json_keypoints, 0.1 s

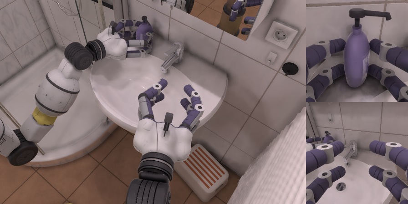R 700 232 231, 44 88 -18, 89 -46 -5, 50, tips 29 -38 235, 29 37 235, -29 38 235, -29 -39 235. L 713 708 48, 87 43 -24, 44 -90 -1, 45, tips 30 36 235, 29 -34 234, -29 -36 234, -29 37 235. Camera 521 -192 888, 14 53 -84, 97 -24 1
{"right": {"points": [647.2, 126.5, 253.0, 669.6, 247.8, 233.2, 731.3, 215.8, 229.4], "thumb": [29.5, -37.7, 234.9], "index": [29.5, 37.5, 234.5], "middle": [-29.5, 38.5, 234.5], "ring": [-29.5, -38.7, 234.7]}, "left": {"points": [609.0, 656.5, 77.1, 727.7, 679.3, 48.0, 699.0, 737.5, 48.9], "thumb": [29.7, 36.1, 234.6], "index": [29.5, -34.5, 234.0], "middle": [-29.5, -36.2, 234.4], "ring": [-29.5, 36.6, 234.7]}}

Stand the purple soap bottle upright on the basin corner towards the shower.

{"right": {"points": [647.3, 126.6, 253.1, 669.8, 247.9, 233.3, 731.5, 215.9, 229.5], "thumb": [29.5, -37.8, 234.9], "index": [29.5, 37.4, 234.5], "middle": [-29.5, 38.7, 234.5], "ring": [-29.5, -38.8, 234.6]}, "left": {"points": [609.1, 656.6, 74.5, 732.0, 670.7, 45.1, 694.8, 746.2, 46.1], "thumb": [29.7, 49.1, 234.6], "index": [29.5, -48.5, 234.0], "middle": [-29.5, -49.2, 234.4], "ring": [-29.5, 49.6, 234.7]}}
